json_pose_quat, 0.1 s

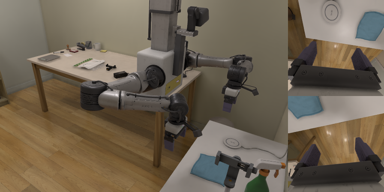R 318 -438 258, 0 6 -100, -3 -100 -6, 94. L 443 -73 299, 0 0 -100, 0 -100 0, 94. Base. Camera 597 -1125 840, -48 75 -46, 84 55 2
{"right": {"position": [0.318, -0.438, 0.258], "rotation": [0.030, -0.999, 0.017, -0.001], "gripper": 0.094}, "left": {"position": [0.443, -0.073, 0.299], "rotation": [0.000, 1.000, 0.000, 0.000], "gripper": 0.094}, "base": [0.000, 0.000, 0.000]}

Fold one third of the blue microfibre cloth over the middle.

{"right": {"position": [0.339, -0.426, 0.229], "rotation": [0.034, -0.999, 0.008, 0.001]}}
